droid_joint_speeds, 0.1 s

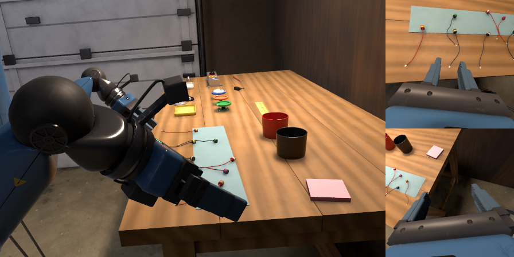R joints 16 3 133 29 -92 154, 529 -232 152, 71 30 -64, 39 -92 0, 94. L joints 43 -9 128 39 -91 130, 432 355 57, 69 -22 -70, -30 -95 0, 39. Torso joints 613. Camera 477 -613 377, 9 94 -33, 99 -12 -8

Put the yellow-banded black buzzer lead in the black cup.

[0.00, 0.00, 0.00, 0.00, 0.00, 0.00, 0.00, -0.14, -0.08, -0.23, -0.09, 0.33, -0.12, 0.81, 0.000]
